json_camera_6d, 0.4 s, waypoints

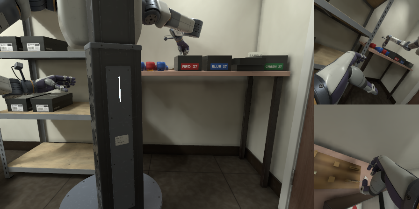R 215 -382 1455, 20 97 10, 48 -18 86, 20, tips 17 23 107, 17 71 108, 7 44 74, -10 40 66, -22 39 60. L -425 -96 866, 95 19 23, 10 53 -84, 96, tips 15 12 123, 21 -106 124, 4 -106 125, -13 -107 122, -28 -104 102. Base. Camera 854, 0 -98 -21
{"right": {"position": [0.215, -0.382, 1.455], "rotation": [-0.856, 0.130, 0.501, 0.475, -0.185, 0.860], "gripper": 0.020, "thumb": [0.017, 0.023, 0.107], "index": [0.017, 0.071, 0.108], "middle": [0.007, 0.044, 0.074], "ring": [-0.010, 0.040, 0.066], "little": [-0.022, 0.039, 0.060]}, "left": {"position": [-0.425, -0.096, 0.866], "rotation": [0.283, -0.827, -0.485, 0.103, 0.529, -0.842], "gripper": 0.096, "thumb": [0.015, 0.012, 0.123], "index": [0.021, -0.106, 0.124], "middle": [0.004, -0.106, 0.125], "ring": [-0.013, -0.107, 0.122], "little": [-0.028, -0.104, 0.102]}, "base": [0.000, 0.000, 0.000]}

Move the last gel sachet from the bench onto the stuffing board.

{"right": {"position": [0.306, -0.340, 1.452], "rotation": [-0.765, 0.112, 0.634, 0.614, -0.170, 0.771], "gripper": 0.020, "thumb": [0.017, 0.023, 0.107], "index": [0.017, 0.071, 0.108], "middle": [0.007, 0.044, 0.073], "ring": [-0.010, 0.040, 0.066], "little": [-0.021, 0.039, 0.060]}, "left": {"position": [-0.425, -0.096, 0.866], "rotation": [0.283, -0.827, -0.485, 0.102, 0.529, -0.842], "gripper": 0.096, "thumb": [0.015, 0.012, 0.123], "index": [0.021, -0.106, 0.124], "middle": [0.004, -0.106, 0.125], "ring": [-0.013, -0.107, 0.122], "little": [-0.028, -0.104, 0.102]}, "base": [0.000, 0.000, 0.000]}
